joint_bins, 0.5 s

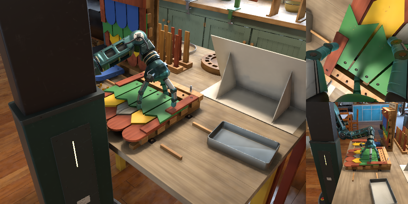R joints 100 15 94 -53 -88 -116, -115 -386 73, -27 -1 -96, 95 13 -27, 140, tips 0 -60 152, 77 44 150, -75 43 151. Torso joints 731. Base. Camera -799 214 633, 66 -54 -53, -63 -78 1

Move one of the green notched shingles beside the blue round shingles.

128 127 130 128 128 127 211 128 127 128 120 123 131 139 122 132 128 128 128 128
